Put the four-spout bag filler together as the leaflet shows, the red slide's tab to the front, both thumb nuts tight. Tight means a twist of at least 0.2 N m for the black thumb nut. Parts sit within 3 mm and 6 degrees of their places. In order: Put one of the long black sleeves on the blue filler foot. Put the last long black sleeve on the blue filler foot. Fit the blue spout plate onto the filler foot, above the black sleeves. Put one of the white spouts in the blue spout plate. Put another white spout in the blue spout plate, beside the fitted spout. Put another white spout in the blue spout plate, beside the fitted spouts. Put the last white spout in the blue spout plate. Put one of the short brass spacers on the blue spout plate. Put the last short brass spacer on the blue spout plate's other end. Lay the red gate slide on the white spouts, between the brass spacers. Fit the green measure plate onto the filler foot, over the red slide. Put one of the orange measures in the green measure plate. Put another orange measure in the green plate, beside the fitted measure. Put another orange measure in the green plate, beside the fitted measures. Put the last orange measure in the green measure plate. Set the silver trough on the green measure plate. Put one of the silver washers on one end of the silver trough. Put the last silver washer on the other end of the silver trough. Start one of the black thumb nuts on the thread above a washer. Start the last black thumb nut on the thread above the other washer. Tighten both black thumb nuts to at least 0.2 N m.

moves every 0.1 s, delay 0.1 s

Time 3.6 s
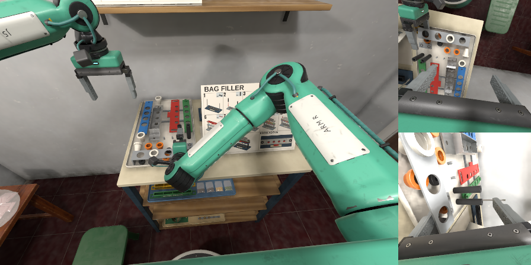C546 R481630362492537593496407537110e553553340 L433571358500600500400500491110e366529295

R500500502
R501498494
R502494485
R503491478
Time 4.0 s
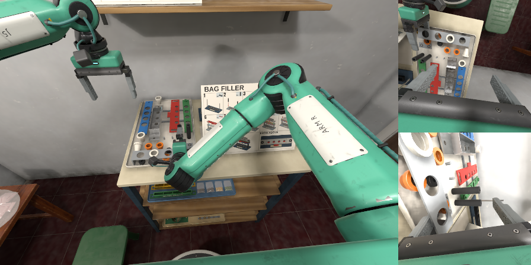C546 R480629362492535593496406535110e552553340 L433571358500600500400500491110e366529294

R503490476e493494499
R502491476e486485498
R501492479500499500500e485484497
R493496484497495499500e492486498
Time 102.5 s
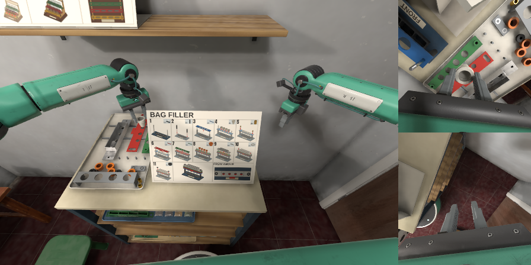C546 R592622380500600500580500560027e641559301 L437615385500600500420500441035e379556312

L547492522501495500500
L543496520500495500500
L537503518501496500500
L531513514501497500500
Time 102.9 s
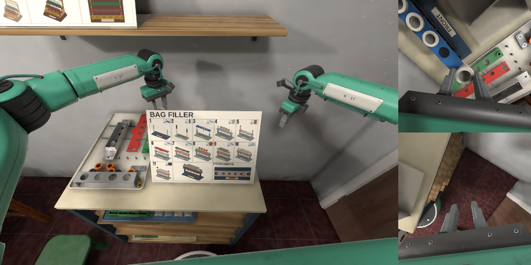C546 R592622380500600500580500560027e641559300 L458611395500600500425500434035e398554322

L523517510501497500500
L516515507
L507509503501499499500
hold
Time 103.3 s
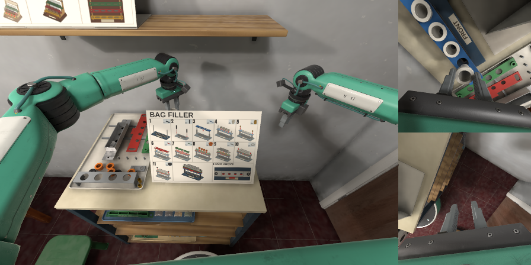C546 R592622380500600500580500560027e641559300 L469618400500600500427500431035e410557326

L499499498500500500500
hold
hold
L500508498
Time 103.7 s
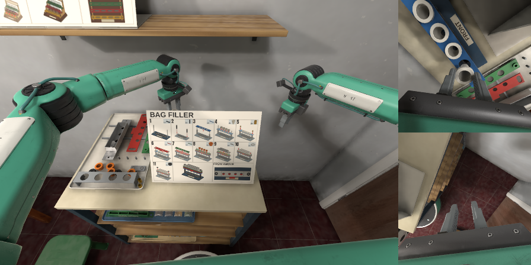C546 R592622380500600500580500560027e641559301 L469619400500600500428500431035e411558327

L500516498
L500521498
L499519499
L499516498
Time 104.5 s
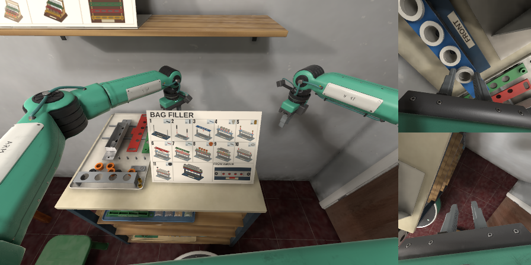C546 R592622380500600500580500560027e641559301 L470629400500600501428501431035e412563327

hold
L500498498
L501494498
hold
L501495498
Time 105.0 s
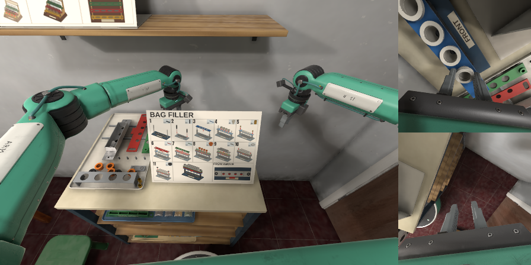C546 R592622380500600500580500560027e641559300 L469628400500600500428500431035e412563327

hold
hold
hold
L501498499503500505500
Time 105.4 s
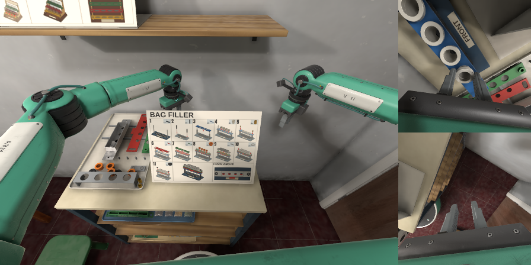C546 R592622380500600500580500560027e641559300 L470628400499600500428500431035e412563327

L501498499506500510500
L501498499508500511500
L501499498507500509500
L501500498504500506500
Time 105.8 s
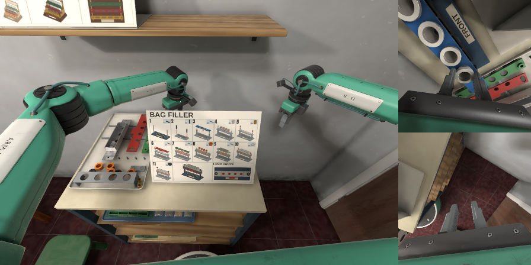C546 R592622380500600500580500560027e641559301 L469628400486599509428496431035e414560327

hold
L500501499
L500502499
L501503499
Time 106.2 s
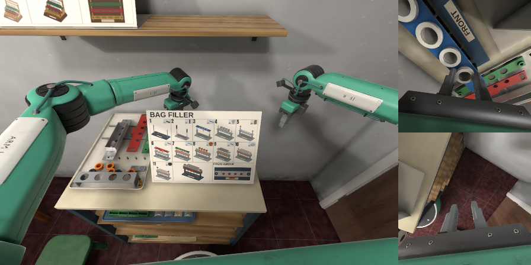C546 R592622380500600500580500560027e641559301 L470628400482598511428494430035e416559328

L501504499
hold
hold
L500500498
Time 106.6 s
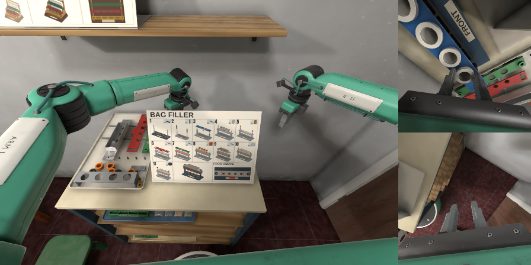C546 R592622380500600500580500560027e641559301 L470628401482598511428495430035e416559328

L500496498
hold
hold
L500499498
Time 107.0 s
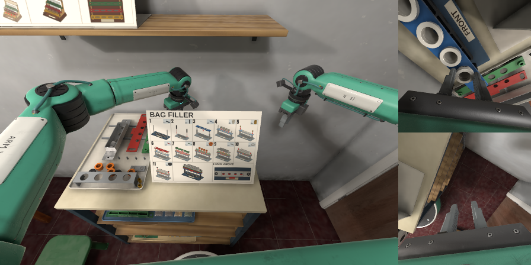C546 R592622380500600500580500560027e641559300 L470628400482598511428494430035e415559328

L500501499
L500504499
L500505499
L500504498
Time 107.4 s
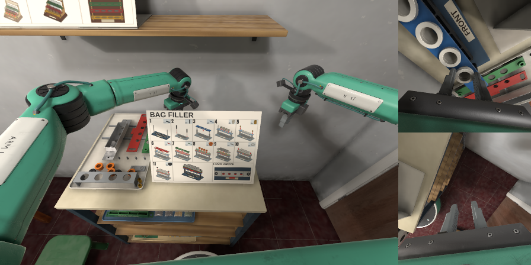C546 R592622380500600500580500560027e641559301 L470628400482598511428495430035e416559328

hold
hold
L500500498
L500496498
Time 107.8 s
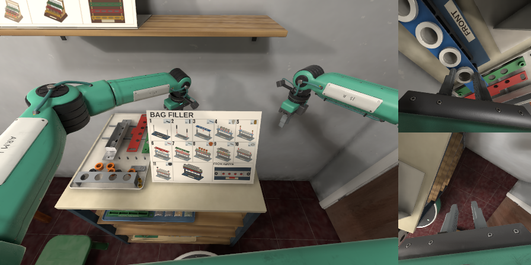C546 R592622380500600500580500560027e641559301 L470628400482598511428495430035e415559328

L501495498500500500500
hold
L500499498
L500502498
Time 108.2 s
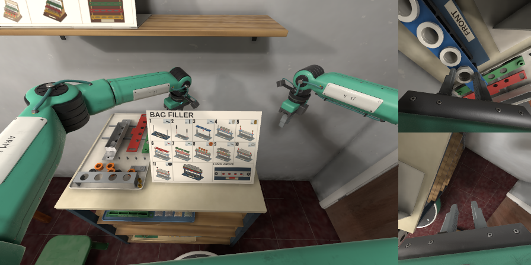C546 R592622380500600500580500560027e641559300 L470627400482598511428494430035e416559328

L500505499
L500505499
L501504498
hold
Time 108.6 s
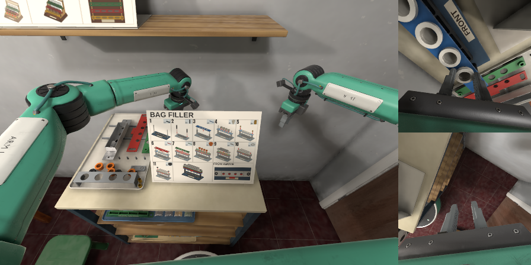C546 R592622380500600500580500560027e641559301 L470628400482598511428495430035e416559328

hold
L500500499
L500496499500500501500
L500495499
hold
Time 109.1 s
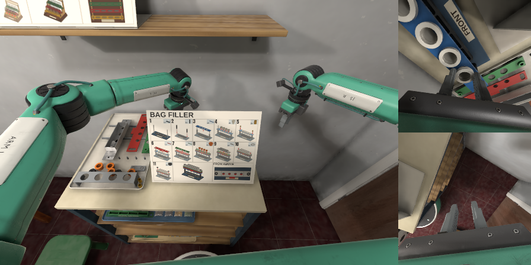C546 R592622380500600500580500560027e641559301 L470628400481598511428494430035e416559328

L500500498
L500502498
L500505499
L500505499
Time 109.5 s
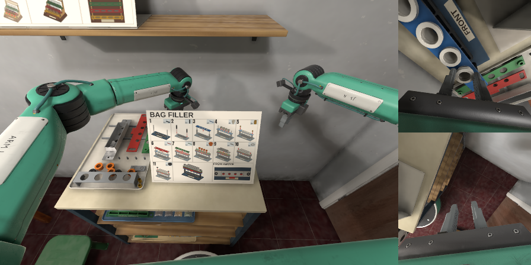C546 R592622380500600500580500560027e641559301 L470628400481597512429494430035e416559328

hold
hold
L500500498
L500496498
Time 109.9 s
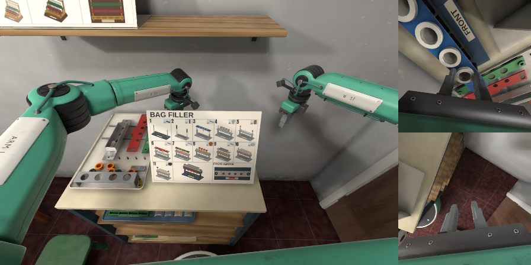C546 R592622380500600500580500560027e641559301 L470628400481597512429494430035e416559328

L500495498
L500496498
L499500498
L499503498
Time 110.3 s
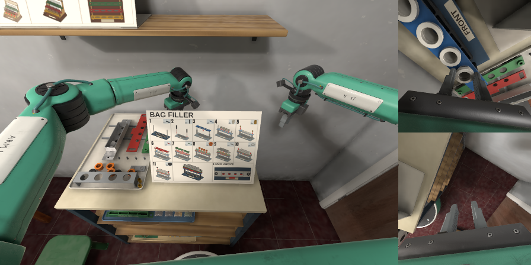C546 R592622380500600500580500560027e641559300 L470627400481597512429494430035e416558328

L499505499
L500504499
L500504499
hold
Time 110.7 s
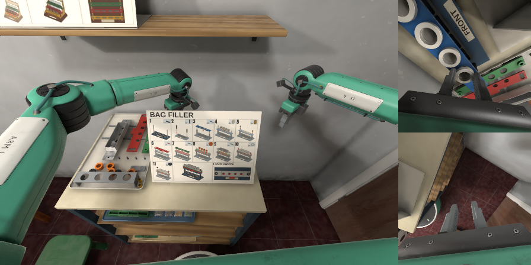C546 R592622380500600500580500560027e641559301 L470628400481597512429494430035e416559328

hold
L500500499
L501496499500500500500
L501495499
hold
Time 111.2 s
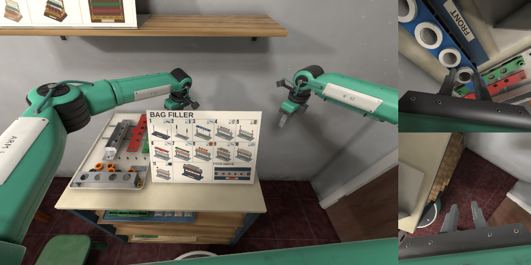C546 R592622380500600500580500560027e641559301 L470628400480597511429494430035e416559328

L500499498
L500502498
L500504498
L500505498
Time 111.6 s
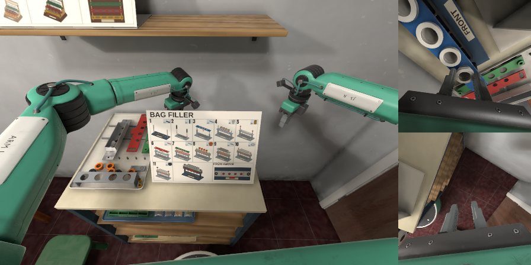C546 R592622380500600500580500560027e641559301 L470628400480597512429494430035e416559328

hold
L501504499
hold
hold
L501499499
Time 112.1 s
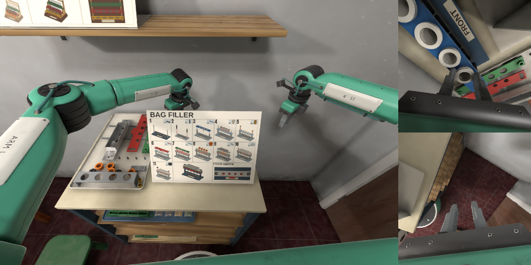C546 R592622380500600500580500560027e641559301 L470628400480597512429494430035e416559328

L501496500
L501495500
hold
L500499498
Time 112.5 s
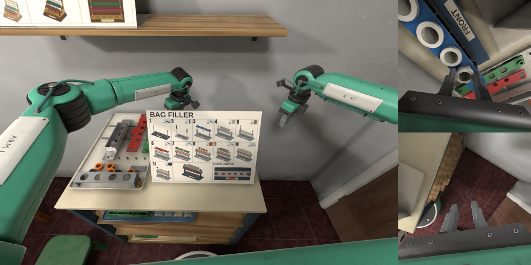C546 R592622380500600500580500560027e641559300 L470627400480597511429493430035e417559328

L500502498
L500504498
L500505499
L501504499
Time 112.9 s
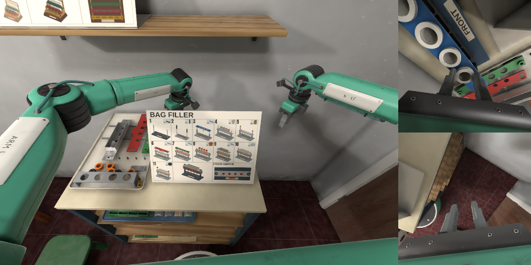C546 R592622380500600500580500560027e641559301 L470628400480597512429494430035e416559328

hold
hold
L501501498
L501499498
hold
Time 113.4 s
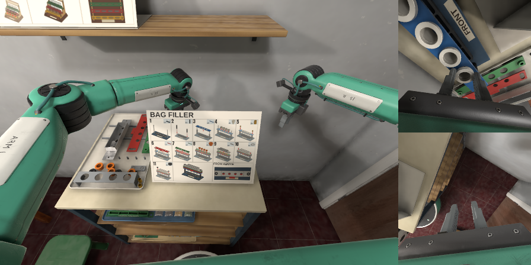C546 R592622380500600500580500560027e641559301 L470628401480597512429494430035e416559328

L501498498500500500510
L501498498500500500505
hold
L498499499
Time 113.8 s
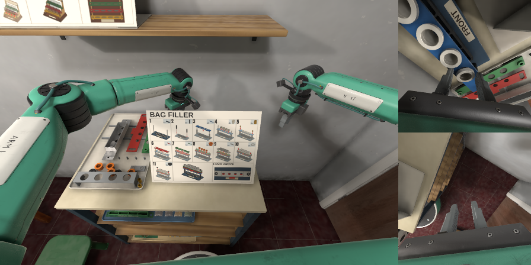C546 R592622380500600500580500560027e641559300 L470628400480597511429493430039e417559328

hold
hold
hold
hold
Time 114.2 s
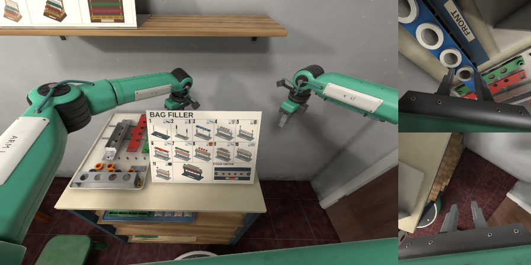C546 R592622380500600500580500560027e641559300 L470628400480597511429493430040e416559328

hold
L499488499
L498475499
L493463497500500499500
L484459496500500499484
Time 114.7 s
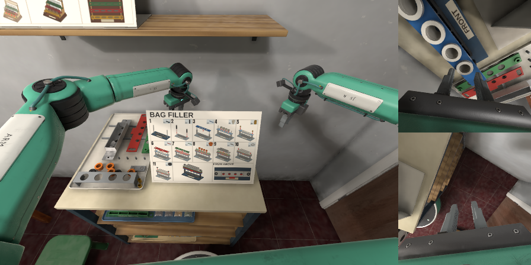C546 R592622380500600500580500560027e641559300 L470621400480597511429494430040e416556328

L468468493500499499500
L455481490499498498500
L448490484498498497500
L449493478498498497500
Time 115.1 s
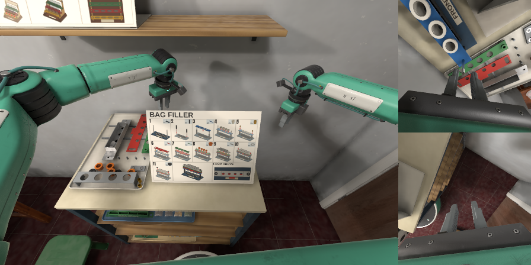C546 R592622380500600500580500560027e641559301 L455610397482598511430495429024e404550324

L456494468498498497500
L464494460498497496500
L476493452498497496500e459494473
L486493447498497496500e465494474
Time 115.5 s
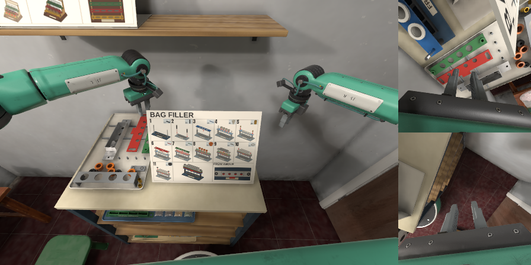C546 R592622380500600500580500560027e641559300 L438608383487599508432497427024e383549314

L497494444498497496500
L503497444498497496500
L508501446497498497500
L510507449497498497500
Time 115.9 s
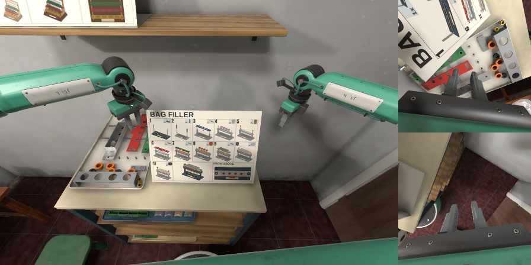C546 R592621380500600500580500560027e641559301 L438606360492600506435499424024e368547302

L509518455498498497500
L506529461498498497500
L502538465498498498500
L500543467498498498500e490520491
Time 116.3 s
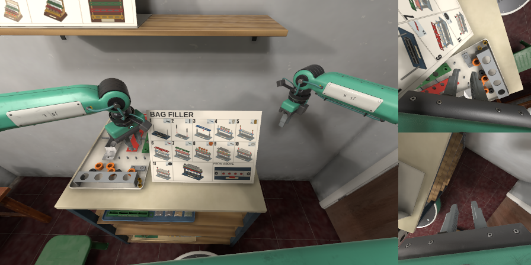C546 R592621380500600500580500560027e641559301 L441615342496600503437500423024e362551297

L499545467499499497500e491519491
L498545467499499497500
L498541471499499498500
L499536477499499499500
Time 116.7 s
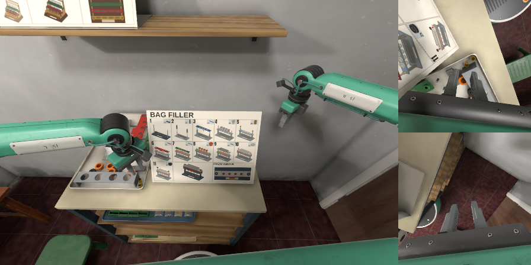C546 R592622380500600500580500560027e641559301 L440635329499600501438500421024e358560292

L499529486
L499522493
L500511497500500499500
hold
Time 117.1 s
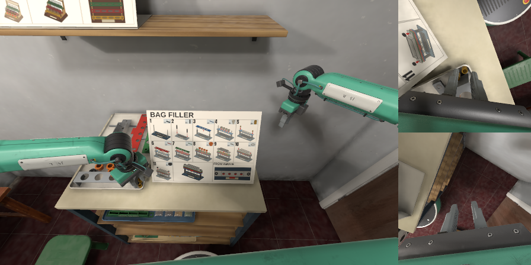C546 R592622380500600500580500560027e641559301 L440646324500600500439500421024e357567291

hold
hold
L499506500
L498512501
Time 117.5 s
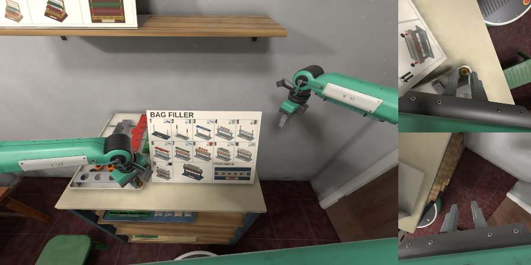C546 R592622380500600500580500560027e641559301 L440647324500600501439501421024e357567290

L498512500
L499509499
hold
L500501499
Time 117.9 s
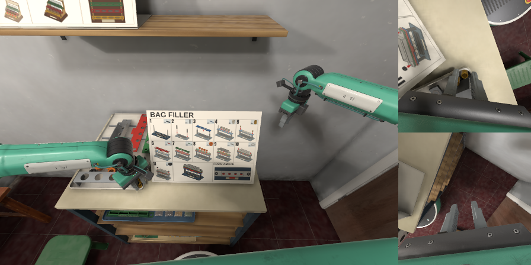C546 R592622380500600500580500560027e641559301 L440652325500600500439501421024e357570290

hold
L500500499500500500476
hold
hold
L499499499
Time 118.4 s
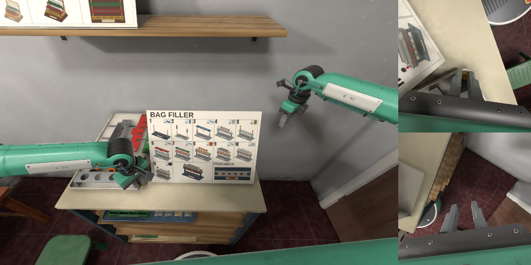C546 R592622380500600500580500560027e641559301 L440652325500600500439500421013e358570291

hold
hold
L500499499
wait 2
L499487500
L498474503e500485501
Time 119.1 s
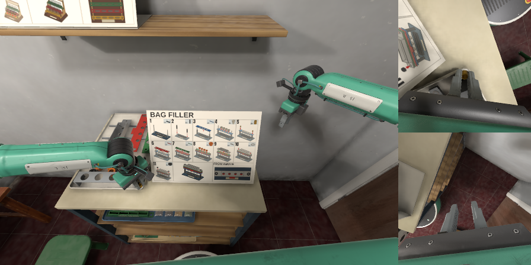C546 R592622380500600500580500560027e641559301 L440651325500600500439500421012e358570291

L496463513500501500500
L493459525500502500500
L490462537500503500500
L488469544500504500500
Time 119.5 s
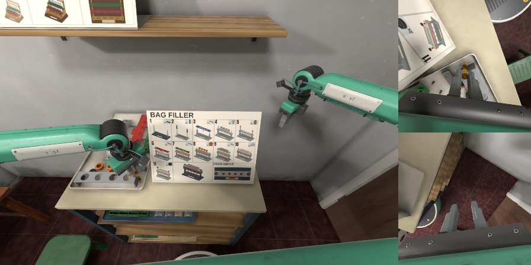C546 R592622380500600500580500560027e641559301 L438636332500600500437501422012e357563290

L490471548500505500500
L492470548500506501500
L496469547501506501500e518485520
L500468546501506500500e520485521
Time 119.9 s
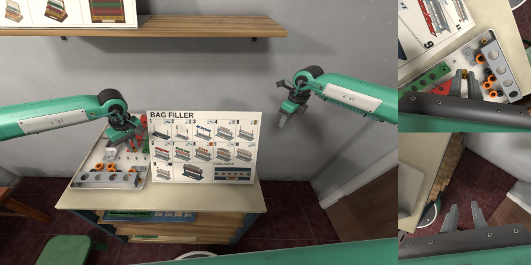C546 R592622380500600500580500560027e641559301 L434624352500600499431500427012e360557295

L506472546501507500500e525490525
L514479547501509500500e532492529
L526489543501510500500
L537494538501511500500
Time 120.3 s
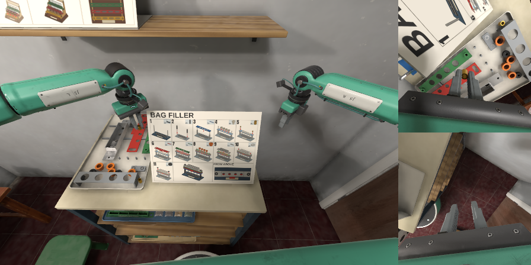C546 R592621380500600500580500560027e641559301 L438613373500600500423500436012e370551305

L547496530501511500500
L552498521501510500500
L554498514501508500500
L555497510501506500500
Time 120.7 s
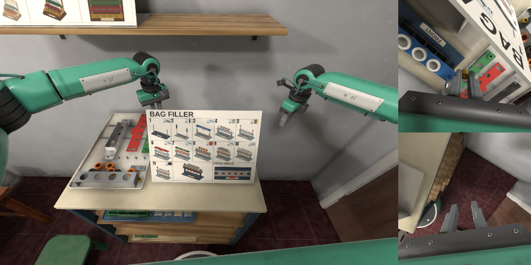C546 R592621380500600500580500560027e641559300 L458611385500600500415500448012e389551318

L556497507
L556497505
L556498505
L556498506
